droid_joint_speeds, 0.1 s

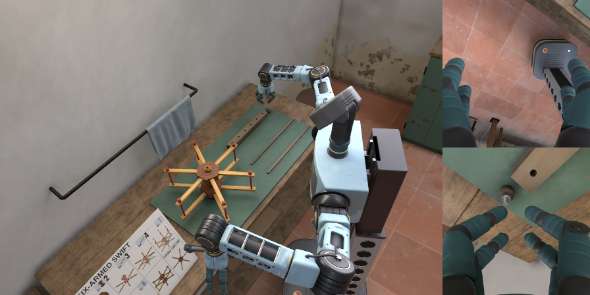R joints 77 91 -92 67 87 -68 -35, 367 -701 114, 6 -20 -98, 97 23 1, 18, tips 19 -17 131, 19 17 131, -19 18 131, -19 -18 131. L joints 2 121 14 98 -57 99 -76, 390 417 397, 0 0 -100, 0 -100 0, 112, tips 19 66 131, 19 -66 131, -19 -66 131, -19 66 131. Torso joints 700. Base. Camera 199 839 1404, 20 -65 -73, -98 -17 -11

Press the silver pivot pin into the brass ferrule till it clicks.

[-0.11, -0.16, -0.04, -0.38, 0.21, 0.07, -0.20, 0.84, 0.000, 0.000, 0.000, 0.000, 0.000, 0.000, 0.000, 0.000, 0.000, 0.000, 0.000, 0.000, 0.01, 0.00, 0.00, 0.00, 0.00, 0.00, 0.00, 0.00, 0.000, 0.000, 0.000, 0.000, 0.000, 0.000, 0.000, 0.000, 0.000, 0.000, 0.000, 0.000, 0.000, 0.000, 0.000, 0.00]
